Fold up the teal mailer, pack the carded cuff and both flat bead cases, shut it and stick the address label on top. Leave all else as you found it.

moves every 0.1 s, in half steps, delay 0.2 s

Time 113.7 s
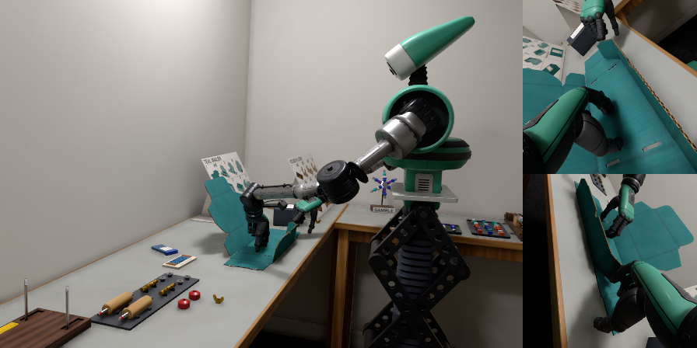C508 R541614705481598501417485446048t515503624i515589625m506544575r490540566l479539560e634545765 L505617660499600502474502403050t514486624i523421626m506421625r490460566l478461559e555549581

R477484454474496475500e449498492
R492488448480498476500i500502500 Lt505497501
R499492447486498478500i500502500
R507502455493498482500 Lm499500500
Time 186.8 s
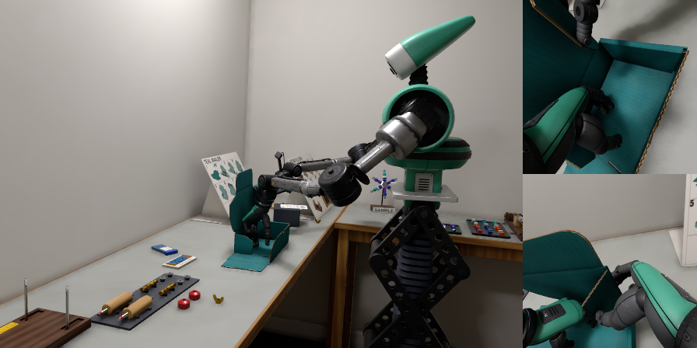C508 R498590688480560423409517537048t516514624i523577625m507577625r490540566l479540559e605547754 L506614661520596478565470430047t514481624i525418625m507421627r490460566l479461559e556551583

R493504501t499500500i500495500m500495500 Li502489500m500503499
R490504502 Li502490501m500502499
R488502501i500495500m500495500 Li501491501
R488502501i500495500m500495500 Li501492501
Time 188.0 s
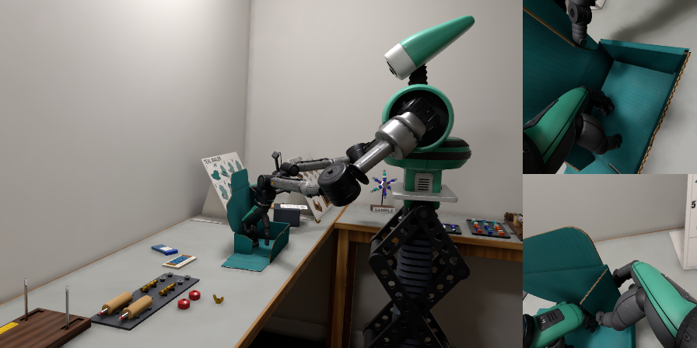C508 R495590689480560423409517537038t515513624i524562626m507568625r490540566l479540559e603547753 L505614662520596479565470430044t514481624i524420625m506424625r490460566l479461559e556551583

Rt501512499m500496499r500500498l500500498 Li500499501
Rt501512499i500498499m500495499r500500497 L511538485i500500501
Ri499495499r500500497l500500497
Rt501506499i499492498m500496499r500500497 Li501500501
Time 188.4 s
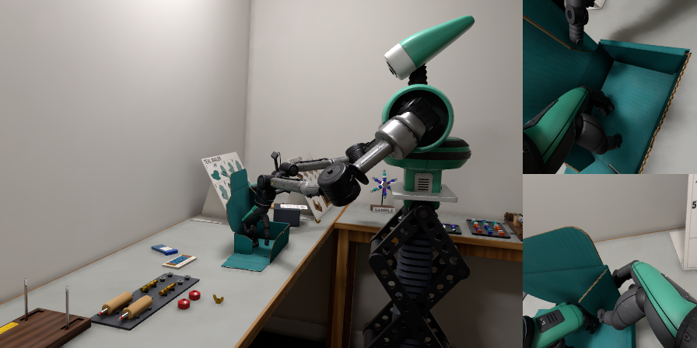C508 R495590689480560423409517537028t515520624i524561625m507564624r490540564l479540558e603547753 L505615662520596479565471430043t514481624i524422625m506424625r490460566l479461559e556551584

Rt501507499i499491498m499496499l500500498 Li501500501
Ri499493498r500500497l500501498
Ri499495499m500497500l501501498 L513538482i501501502
R496500498t501506499i499495499r500501497l501501498
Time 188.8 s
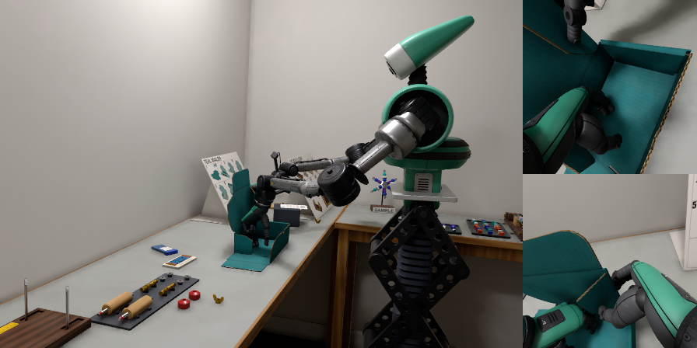C508 R494590689480560423409517537019t515524624i523556625m506560624r490540561l478540555e603547753 L505615662520596479565471430042t514481624i524423625m506424625r490460566l479461559e556551584

Rt501507499i499494499m500497500l500501498 L513538480
Rt501509499i499494498m500496499r500501498l500500498 Li500500501
Rt502510498i499494497m500496498r500501498l500501498
Lt501501500
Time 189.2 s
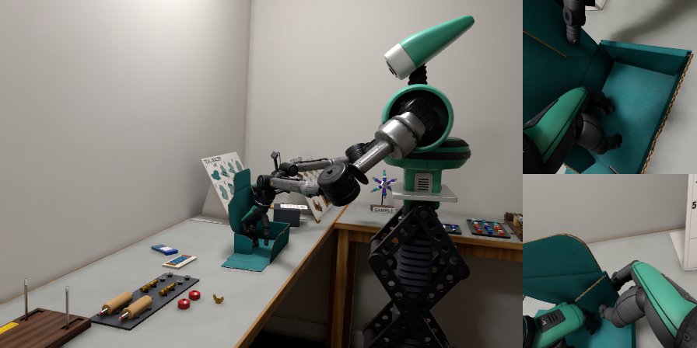C508 R494590689480560423409517537014t515526624i523554625m506558624r490541558l479541552e603547753 L505615662520596479565471430042t514481624i524424626m506424625r490460566l479461559e556551584

Rt501510498i499493498m500495498r499501499 Li500501500
Rt501508499r499501499
Rt500507499i499493499m499495499r500501499
Rt500507498i499493498m499494499r500501499
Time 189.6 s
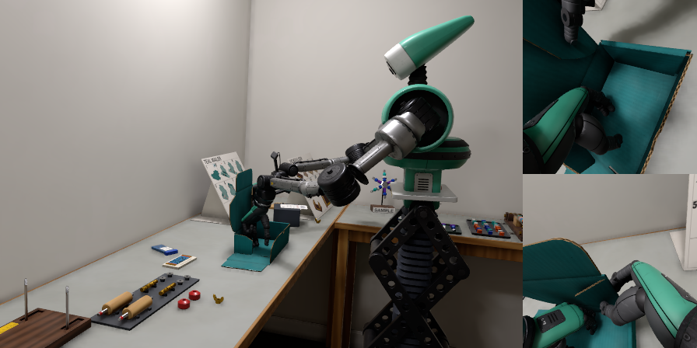C508 R494590689480560423409517537006t516532623i523551624m506555623r490542556l478542551e603547753 L505615662520596479565471429043t515482624i524424625m506424625r490460566l479461559e556551584

Rt500507498i499493498 Li501502501
Rt500508498m500494498 L513538480l500499501
Rt500509498i498494498
Rt501511497i498493497m500494497
Rt501513496i498492497m499493497 Li501502501
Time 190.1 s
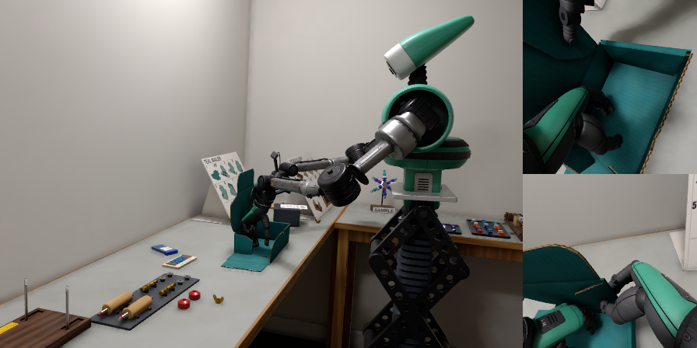C508 R494590689480560423409517537003t515532623i523548625m506552624r490543556l478542551e603547753 L505615662520596479565471430043t515482624i524424625m506424625r490460566l479460560e556551584

R500502500t501511497i498494498m499494498 Li501503501
R502500510t500504499i499498499m500498499
R506502520501504498500t500499500i500501500m501501500 Ll500501499
R508502530t500498500i500502500m500501499 L511532481
R511502534500504500500t500498500m500502499 L510524483
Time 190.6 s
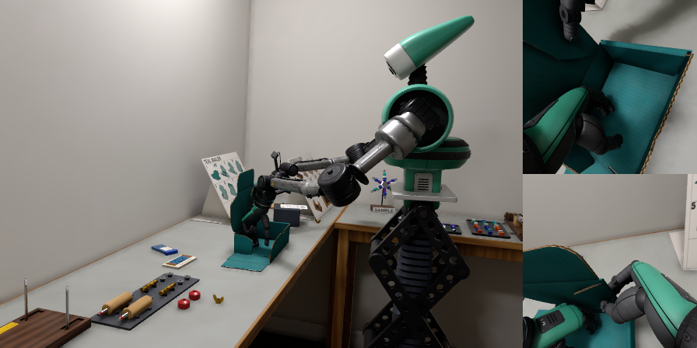C508 R495590691479560423409517538005t515532624i524549625m506554624r490543556l478542551e604547754 L505615662519596479565472430043t515482624i524424625m506424625r490460566l479461560e557551584

R514502543500500500500t500499500i500502500m500501499 L509518484492500494500i500503501
R522500549500496500500t501495500i500507499m500507500r500499501l500499501 L508510488497500501500
R537494554508490501500t500489500i500518500m500514501r500497503l500500503 L509500489508498512500i500498501
R556490547517484501500t500486500i500519500m500517501r500498506l500499504 L514488489519496526500
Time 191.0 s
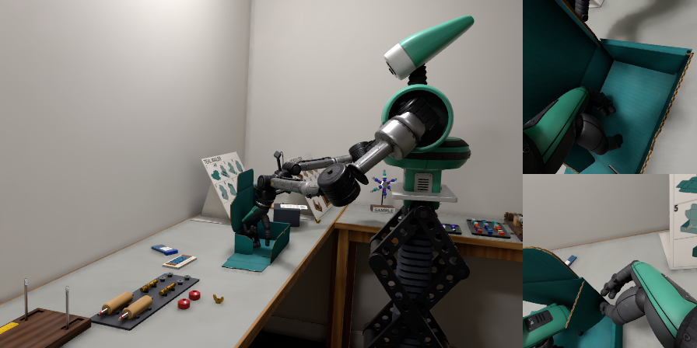C508 R498590699479561423409517538012t515528624i524553625m506557624r490542556l478542551e609544759 L506615661520596478565471430041t515482624i524427626m506425625r490460566l479461559e557551583

R576480532533474504500t500491500i500516500m500513501l501498506 L522468490527492532500i500498500
R590474518545464507500t500497500i500508500r500500503e549440548 L532452492527488532500
R590474505549460509500t500502500r500500502l500500502 L538444488524486524500i500499499
R578480491547458508500r500500502l500500502 L539442480519490515500
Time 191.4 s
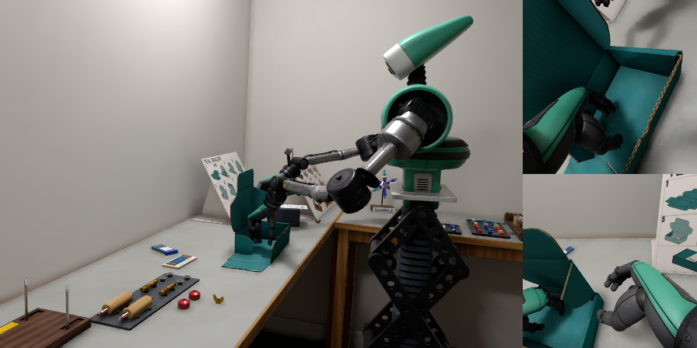C508 R513587707489575435404507525044t515516624i524574625m506575625r490540562l479540557e618535768 L509609660501600494573496432042t515482624i524425626m506425625r490460566l479461559e564554569

R557488462545452507500r500500502 L529450454507502508500
R537496438546446505500r500500502 L519462428496514500500
R521500418546444505500r500500502l500499501 L512468405489522495500
R513502412543444506500 L510468395487526494500
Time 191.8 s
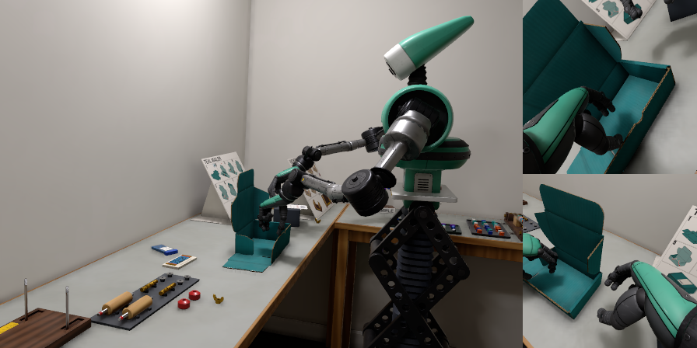C508 R526585702501592462400498494042t515518624i524575625m506575625r490540565l478540559e619530771 L515599651493600501573505432042t515482624i524425625m506425625r490460566l479461559e570549555

R504504412541452507500 L511470391488528497500
R495504419535464509500 L513474392490528498500
R490504434526476510500 L518490392492526503500
R492504455518484508500e458508472 L520506391496524509500
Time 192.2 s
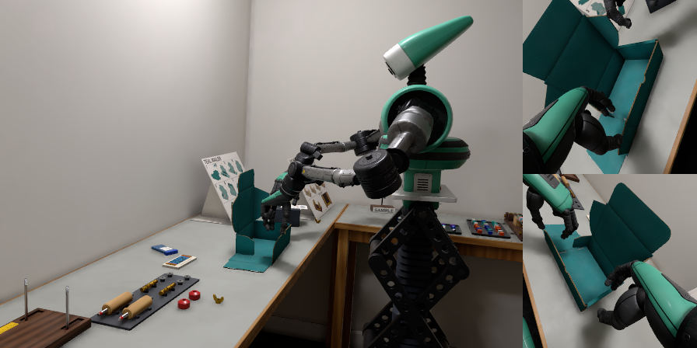C508 R527586686504600491408500460042t515518624i524575625m506575625r490540566l478539560e605535763 L517594629494600493559498419042t515482624i524425625m506425625r490460566l479461559e575533539

R495504476509492504500 L523520394501520513500
L521522404504516515500
L517520427503512512500
L511514450502508510500
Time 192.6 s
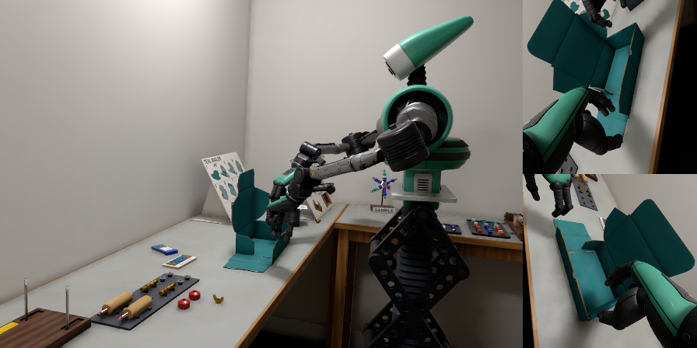C508 R526587680501600500411501454042t515518624i524575625m506575625r490540566l478539560e599536759 L521597608485599495546502411042t515482624i524425625m506425625r490460566l479461559e585514528

L504508476
hold
L501502498
hold
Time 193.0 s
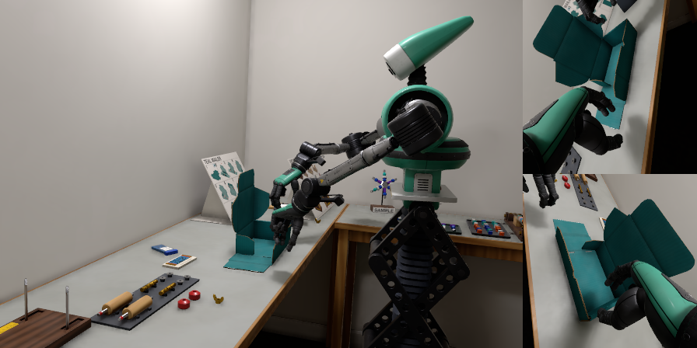C508 R526587680501600500411500454042t515518624i524575625m506575625r490540566l478539560e599536759 L522599602480598496543505410042t515482624i524425625m506425625r490460566l479461559e588509527

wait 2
R502500501 L502498501
R504498502 L504496502
L504498502
hold
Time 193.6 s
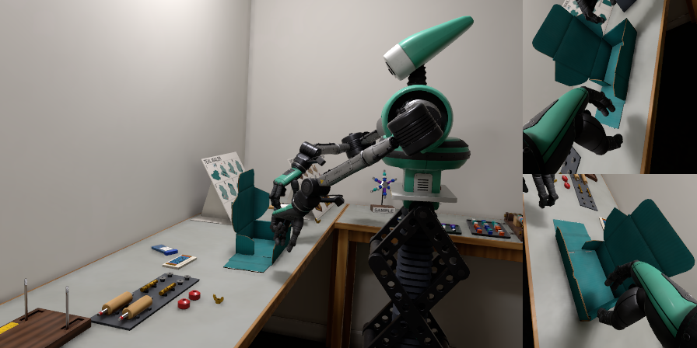C508 R526587680501600499411500454042t515518624i524575625m506575625r490540566l478539560e600536760 L522599602480598496543505410042t515482624i524425625m506425625r490460566l479461559e588508526

L502500501
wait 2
Lt500504501i499494501m499505498
R500500500 Lt499513502i496484502m499518486
Lt500523500i495479500m499529468
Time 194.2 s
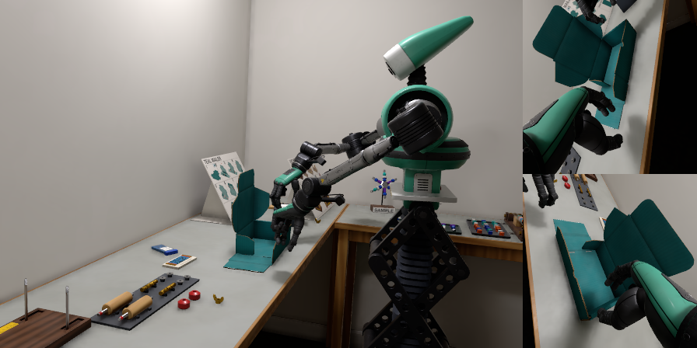C508 R526586680501600499411500454042t515518624i524575625m506575625r490540566l478539560e600536760 L523598602480598496543505410042t515482624i524425625m506425625r490460566l479461559e588508526

Lt500524497i494478497m500524460
Lt500517497i494485497m501511467
Lm501502483
Lm501500493
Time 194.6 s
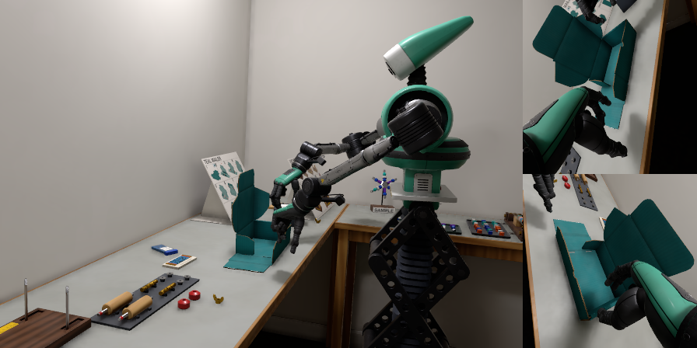C508 R526586680501600499411500454042t515518624i524575625m506575625r490540566l478539560e600536760 L523598602480598496543505410065t515507624i518398625m505456586r490460566l479461559e588508526

hold
Lm500500499
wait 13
R499502497 L500502500t500497501i500501500
R488508488502504501500 L501514503t500489501i500506501
R475516473504512500500 L505530504501500503500t500485501i500511501
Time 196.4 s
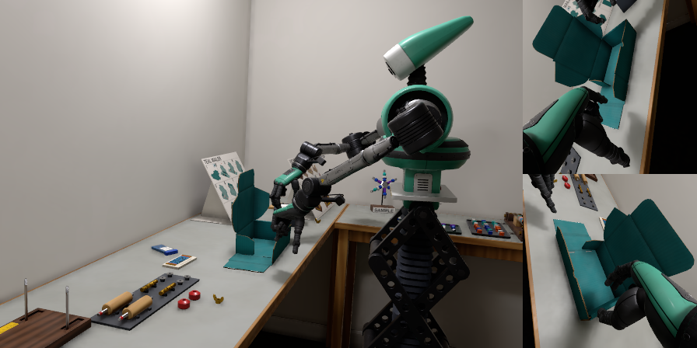C508 R526586680501600499411500454042t515518624i524575625m506575625r490540566l478539560e600536759 L523598602480598496543505410071t515512623i515396624m506456574r490460566l479461559e588508526

R458530457508520497500 L506548505505500504500t500495501i500503501
R446542450511524496500 L506558507506500505500t501488502i501511501m500500498r500499498l500499499
R452558461509518495500 L504552506t500497500i500499499m500501500r500499500l500500501
R463566479508510493500 L503538503503500503500t500500499m500500501l500500501
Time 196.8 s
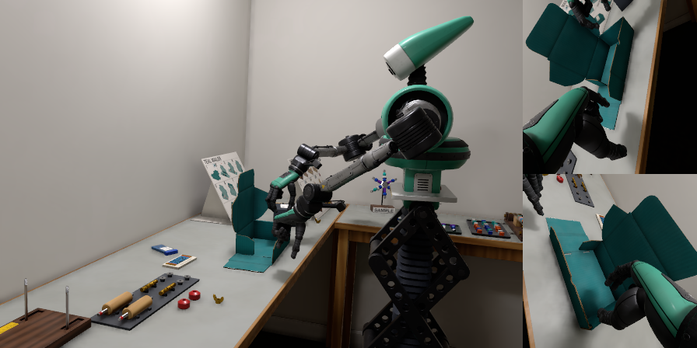C508 R520591674502600503407503463042t515518624i524575625m506575625r490540566l478539560e591541749 L523606603478598498543508410055t515501625i515405627m506456574r490460566l479461559e587514527

R476568496507504490500 L503518503t500502499i500496498m500500501r500500501
R482562501507502485500 L501504503i500501499
R486556502507500479500e476500461 Lt500500499i500502500
R486548502508500477500e471494456 Lt500487500i500512501m500500498r500500498l501500498
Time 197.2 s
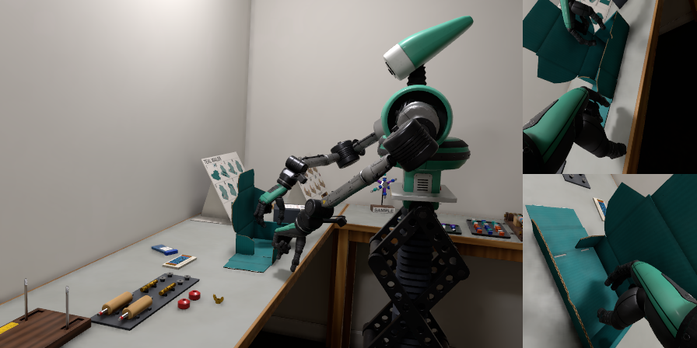C508 R513604670510599508405512470042t515518624i524575625m506575625r490540566l478539560e585545739 L524612604477597500543510410051t515497625i515407625m506457575r490459566l478461560e587518528

R487540501508500477500 Lt499500500i500502500m500500499r500501500l501500500
R491534500507500479500 Lt500503500m500500501
R496520500504500486500 L502500501m500500501r500500501l500500501
hold
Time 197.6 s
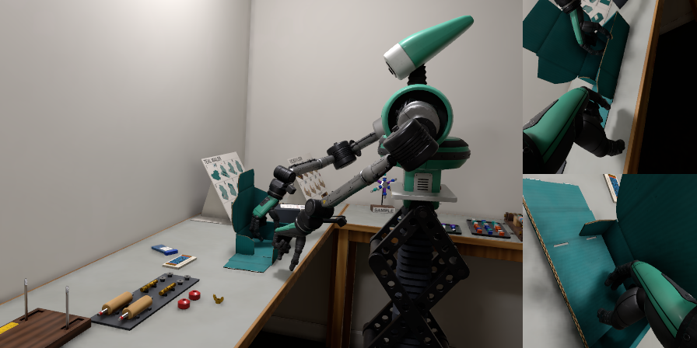C508 R511614671526596514409529471042t515518624i524575625m506575625r490540566l478539560e580544729 L523612604477597500543510410043t515493625i515413626m506457573r490460566l479461559e587518528

hold
hold
R500500500
R500508500
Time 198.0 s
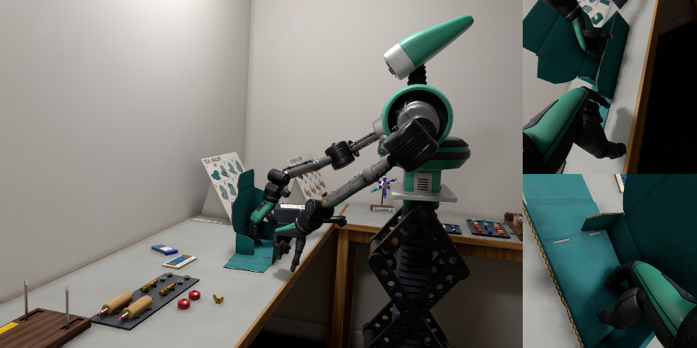C508 R511616671530594515410533471042t515518624i524575625m506575625r490540566l478539560e579544728 L524612604477597500543510410049t515497624i515410625m506457574r490460566l479461560e587518528

R500518500
R502524501
R504528502
R507526503i501505502
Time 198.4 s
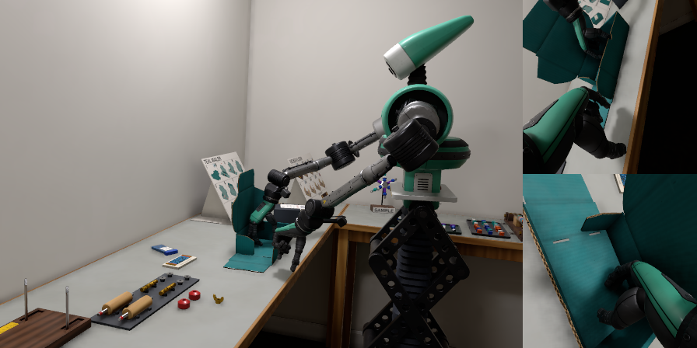C508 R510617670529595514410532471040t515518624i523572624m506575625r490540566l478539560e579544727 L524612604477597500543510410049t515497624i515410625m506457574r490460566l479461560e587518528

Ri501508502m500503501
Ri501510503m500505502
Ri502512503
R511524505i502513503m501506502
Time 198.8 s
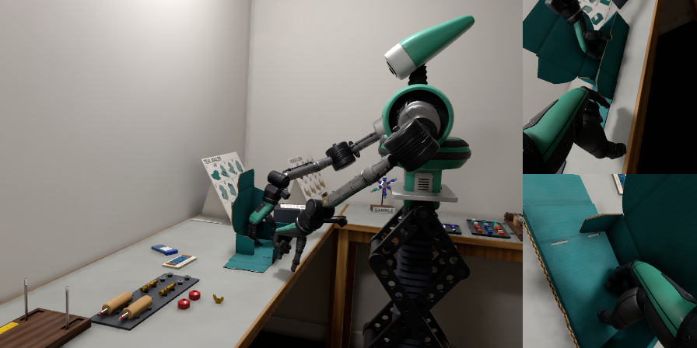C508 R509617670527595514409530471037t515518624i523569624m506572624r490540566l478539560e579545727 L524612604476597500543510410049t515497624i515410625m506457574r490460566l479461560e587518528

R511528505i502514503m501506502
R511532505i502515502m501507502
R511534505i502517502
R511534505i503519502m500508502
R511534505i503520503m500509503
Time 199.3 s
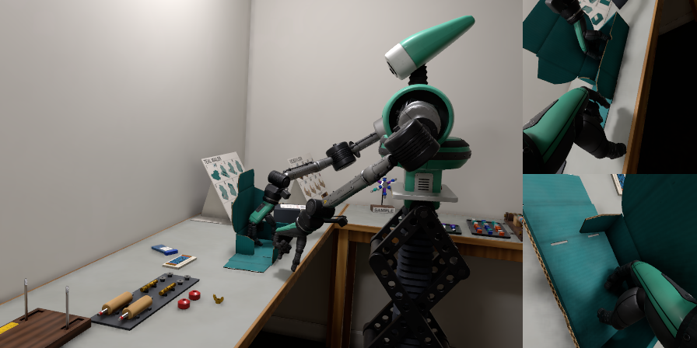C508 R509617670527596513409529471037t515518624i523568624m506572624r490540566l478539560e580545727 L524612604476597500543510410049t515497624i515410625m506457574r490460566l479461560e587518528

Ri503522503
Ri503523503m500510503
Ri503525502m500511503
Ri504526501
Ri504527500m500511502
Ri504529500 L495502502
Ri504529500m500512502 L497506516
R509536504i504530501 L498510534
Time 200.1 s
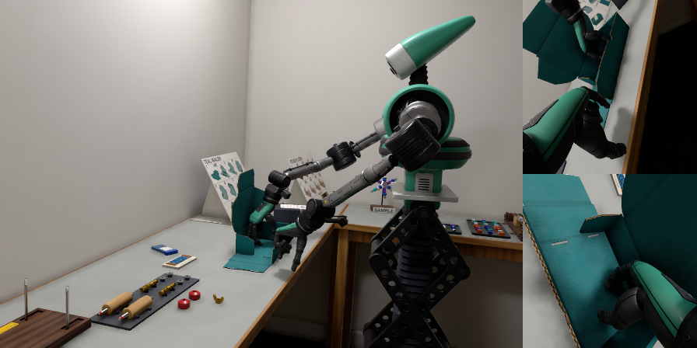C508 R510617670526596513409529470039t515518624i523570624m506574625r490540566l478539560e580545727 L524612604476597500543510410049t515497624i515410625m506457574r490460566l479461560e587518528

Ri505530500m500512503 L494512543
Ri505531500 L485510544
R507534503 L468506536503500499500
Ri505532499 L451502526504500500500
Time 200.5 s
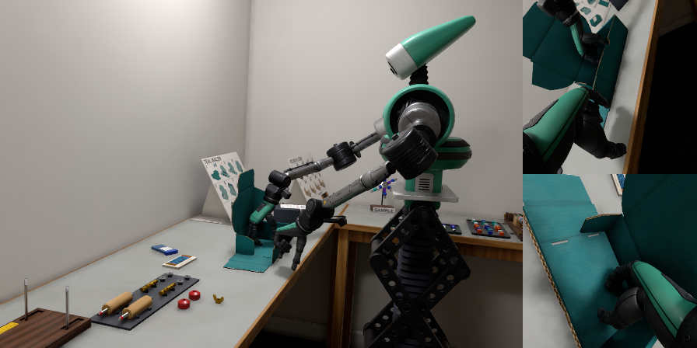C508 R510617670526596513409529470039t515518624i523570624m506575625r490540566l478539560e580545727 L524614612476597500543510410049t515497624i515410625m506457574r490460566l479461560e586525531

Ri505532499 L444502523507500494500
Ri505532499m500511503 L446500528509500489500
Ri505533499 L451496537511498476500
L459492543510498463500i499498500
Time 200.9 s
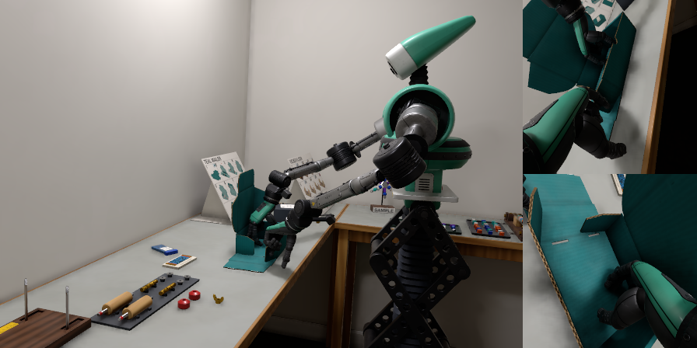C508 R510617670526596513409529470040t515518624i523571624m506576625r490540566l478539560e580545727 L515614618480598504543513411048t515497624i516411626m506457574r490460566l479461560e580530535

L473488551505496454500e446516542
Ri505534498 L488486556500492452500
Ri506534498 L502486554493486457500i500498499
R505532502i506535498m500511504 L515488550490484465500
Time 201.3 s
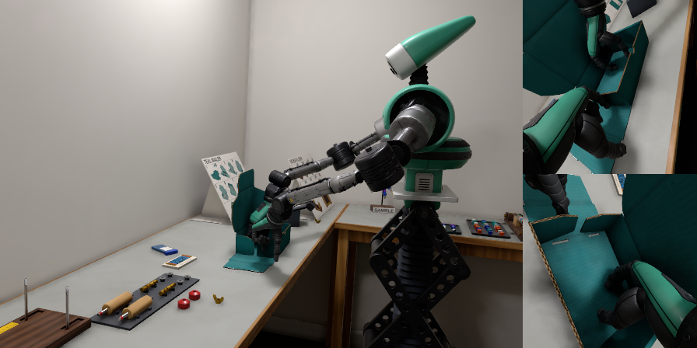C508 R510617670526596514409529470040t515518624i523571624m506576625r490540566l478539560e580545728 L512611628508599508548503412048t515497624i515411626m506457574r490460566l479461560e569534543

L525490546485486474500i500498500
Ri504530498 L532492541485492480500
Ri503526498m500508502 L532496527488502488500
Ri503523498 L530502516491508491500
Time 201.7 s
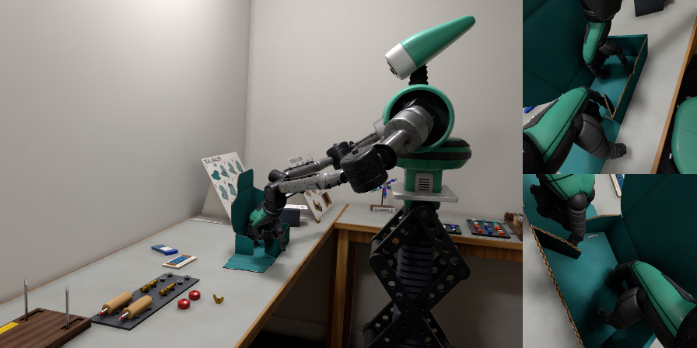C508 R509616670526596513409528470046t515518624i525581625m506578627r490540566l478539560e580545728 L518608637528596500554484418049t515497624i514409625m506457574r490460566l479461560e564536550

R511536505i502520499m500506501 L517502506495508496500i501500500
Ri502516500m500504501 L502502501
Ri501514500m501503500 L484504497502496501500i502501500
Ri501512500m501501500 L469504491506492505500i502503500
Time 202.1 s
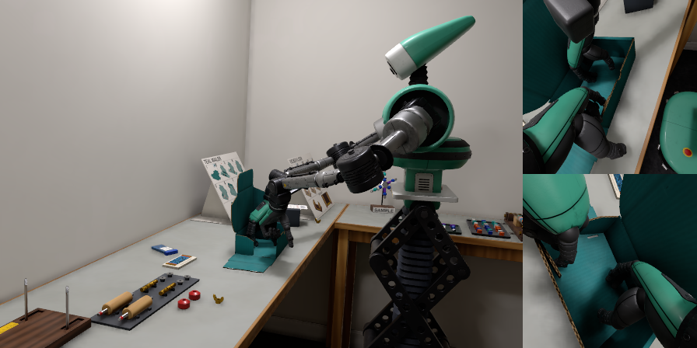C508 R509616670525596512409527470050t515518624i525585625m506580627r490540566l478539560e580545728 L523608638531595495551479416050t515497624i514407625m506457574r490460566l479461560e563536551

Ri501511500m501500499 L454508471514498513500
Ri501509500m500498499 L447512452519508522500
R512536508i501508501m500497499 L457518439518514532500
Ri501506501m499496499 L470518434515516540500t500499499i499503496
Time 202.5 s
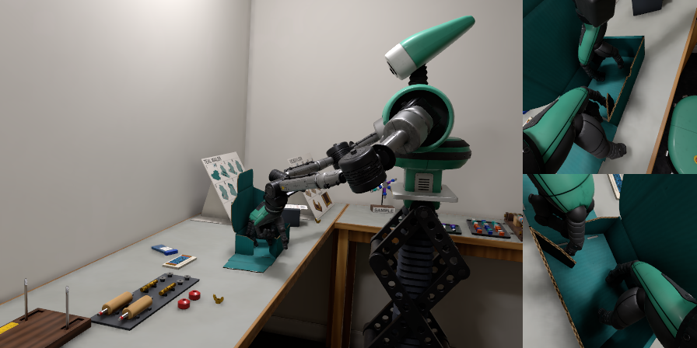C508 R509616670525596512409527470049t515518624i525584625m507580627r490540566l478539560e580545728 L515609634523597503552491415049t515497624i516410625m506457574r490460566l479461560e566535548

Ri500505501m500496499 L480514432510514537500t500494494i499509487
Ri500504501 L478508436505512528500t500489486i500511483
Ri500503501m500499500 L471506448502514514500t500490484i501510488
Ri501501501 L461506459502516501500t501491488i501503495
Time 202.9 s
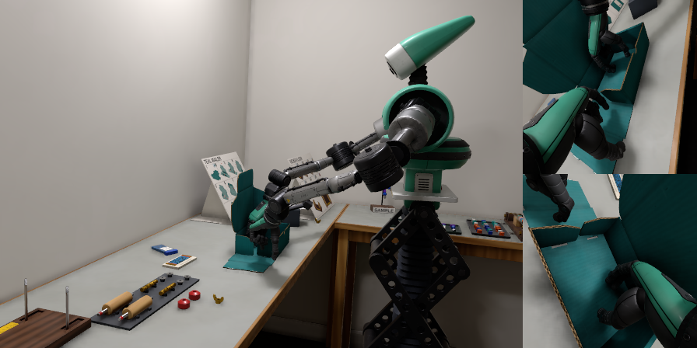C508 R509616669525596512409527470046t515518624i524582626m507576625r490540566l478539560e580545728 L509611621499599510543510410036t515489618i515420612m506457574r490460566l479461560e574532540

R515538511i501500501 L456506467501518494500t500496495i500502499
Ri500499501 L454506471501518492500t500497499i500501500
Ri500498501 L454506471501520492500t500499500i501504499m500500499r500500499l500500499
R517538510i500498501 L456506471501518494500i500501500m500500501r500500499
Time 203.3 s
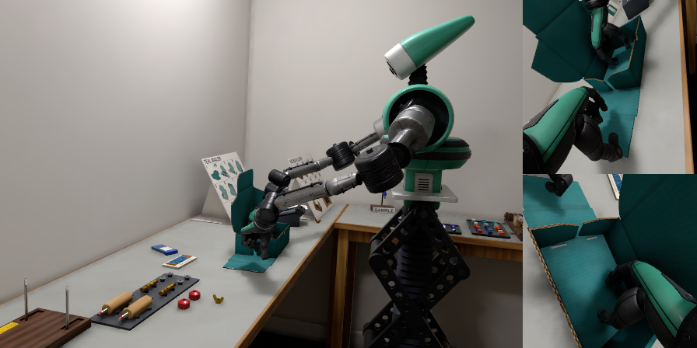C508 R508616669525596512409527470045t515518624i524581626m506576626r490540566l478539560e580545728 L501612613501599512532511406026t516482607i516425608m506457574r490460566l479461560e571535543

Ri500497500 L460504476499516493500m500500501r499500500
Ri500496500 L468502479499514493500r500500501
Ri500495500 L479502488l500500501
Lm500500499
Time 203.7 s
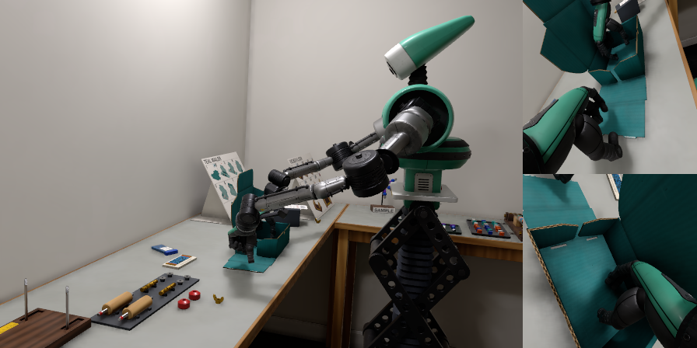C508 R508616669525596512408527470045t515518624i524580626m506576626r490540566l478539560e580545728 L494613608508599512521510403024t516481607i516426608m506457575r490460566l479461559e565538550

R521538512i499494500l501500500
Ri499493500
hold
R517536512i500496501 L499502502500500500500
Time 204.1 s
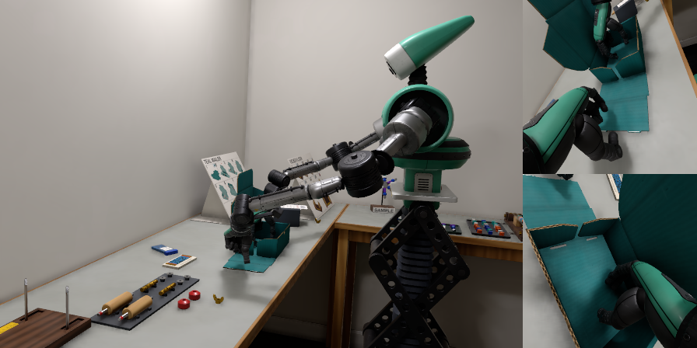C508 R508616669525596512409527470042t515518624i524575625m506576626r490540566l479539560e580545728 L493613607508599512520510403025t516481607i516426608m506456574r490460567l478461560e564539551

R513534510
R513534510i501506502
R513536510i501508502m500505502
Ri501511502m500506502l500500499
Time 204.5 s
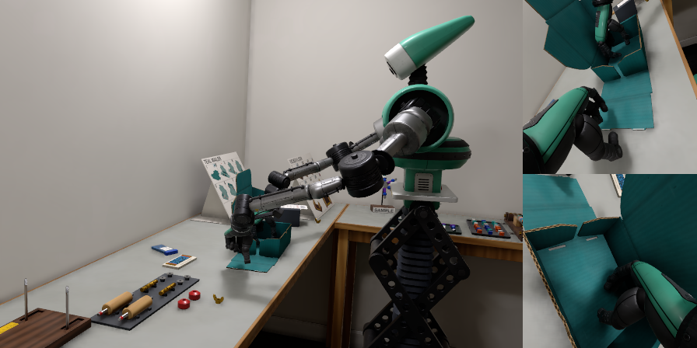C508 R509617669526596513409529470036t515518624i523566624m506572624r490540566l479539560e580545727 L493613607508599512520510403025t516481607i516426608m506457574r490460567l478461560e564539551

R515536511i501513502m500507502 L497512501e497498503
Ri501515503m500508503 L496526505500498500500
Ri501516503m500508503 L497536507
Ri502518503m500509503 L497536507500498500500
